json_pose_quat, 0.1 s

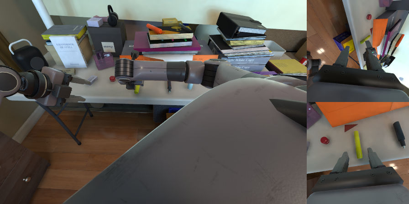R 547 -335 75, 45 -45 -77, -72 -70 -1, 58. L 534 -111 174, 24 -67 -70, 21 -67 71, 50. Camera 117 -54 487, 50 -46 -73, -68 -73 0
{"right": {"position": [0.547, -0.335, 0.075], "rotation": [0.129, 0.865, -0.368, 0.315], "gripper": 0.058}, "left": {"position": [0.534, -0.111, 0.174], "rotation": [0.380, 0.911, 0.144, 0.071], "gripper": 0.050}}

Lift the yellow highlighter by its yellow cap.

{"left": {"position": [0.535, -0.113, 0.171], "rotation": [0.374, 0.912, 0.157, 0.062]}}
